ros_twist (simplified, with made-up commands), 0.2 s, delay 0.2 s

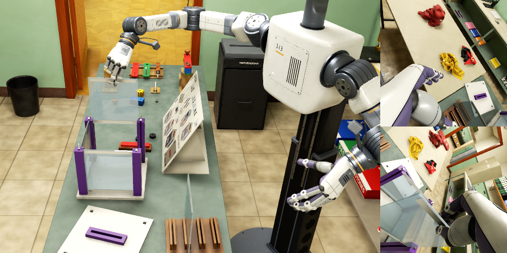R 586 -405 383, 42 -11 -90, 52 84 14, 0, tips 15 39 123, 24 51 125, 6 52 125, -10 43 56, -21 38 54. L 428 381 422, 36 -79 -49, -72 -57 39, 96, tips 15 12 123, 21 -106 124, 4 -106 125, -13 -107 122, -28 -104 102. Base. Camera 1145 944 1134, -47 -70 -54, -85 53 5

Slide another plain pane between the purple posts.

right_twist: {linear: {x: 0.000, y: -0.001, z: -0.172}, angular: {x: 0.04, y: 0.02, z: 0.00}}
right_gripper: {position: 0.000}
right_thumb: {thumb_x: 0.000, thumb_y: 0.000, thumb_z: 0.000}
right_index: {index_x: 0.000, index_y: 0.000, index_z: 0.000}
right_middle: {middle_x: 0.000, middle_y: 0.000, middle_z: 0.000}
right_ring: {ring_x: 0.000, ring_y: 0.000, ring_z: 0.000}
right_little: {little_x: 0.000, little_y: 0.000, little_z: 0.000}
left_twist: {linear: {x: 0.000, y: 0.000, z: 0.000}, angular: {x: 0.00, y: 0.00, z: 0.00}}
left_gripper: {position: 0.096}
left_thumb: {thumb_x: 0.000, thumb_y: 0.000, thumb_z: 0.000}
left_index: {index_x: 0.000, index_y: 0.000, index_z: 0.000}
left_middle: {middle_x: 0.000, middle_y: 0.000, middle_z: 0.000}
left_ring: {ring_x: 0.000, ring_y: 0.000, ring_z: 0.000}
left_little: {little_x: 0.000, little_y: 0.000, little_z: 0.000}
cmd_vel: {linear: {x: 0.000, y: 0.000}, angular: {z: 0.00}}
